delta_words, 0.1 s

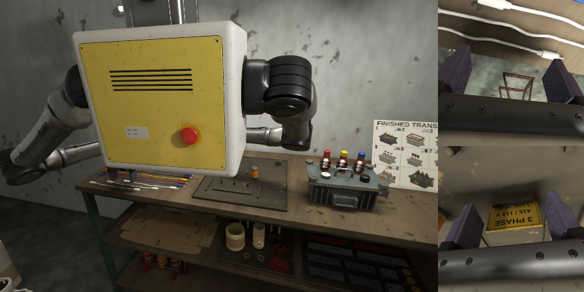R 25 519 955, 0 100 0, -96 0 27, 82. L -463 513 886, 0 100 0, 98 0 -22, 94. Base. Camera 573, -1 38 92, 100 4 0

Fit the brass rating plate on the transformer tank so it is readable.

R close 17 B500500500
